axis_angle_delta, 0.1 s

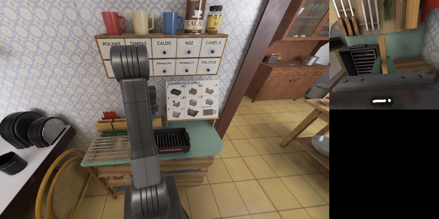R 540 -77 186, 1 0 -100, 99 -15 0, 15. Base. Camera -84 -20 749, 77 -18 -61, -23 -97 0

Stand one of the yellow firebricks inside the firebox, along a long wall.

position: -2.7 -4.8 1.2; rotation: -0.67 0.74 0.00 0.3; gripper: 0.0
base: 0.0 0.0 0.0
